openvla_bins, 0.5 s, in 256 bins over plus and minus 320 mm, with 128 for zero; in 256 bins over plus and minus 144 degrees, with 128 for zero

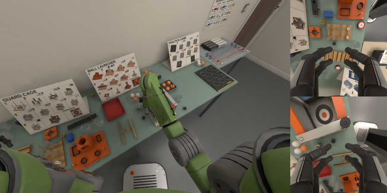R 18 82 726, 0 59 81, 22 79 -57, 33, tips 19 -25 146, 18 24 147, -18 24 147, -18 -24 147. L -627 249 497, 0 58 81, 52 70 -50, 30, tips 18 23 146, 18 -23 147, -18 -23 147, -18 23 146. Base. Camera 834, 0 -58 -81

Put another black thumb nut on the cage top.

119 129 131 128 102 91 68 128 128 128 128 128 128 128 128 128 128 128 128 128 128 128 128 128 128 62 128 128 128 128 128 128 128 128 128 128 128 128 128 128 128
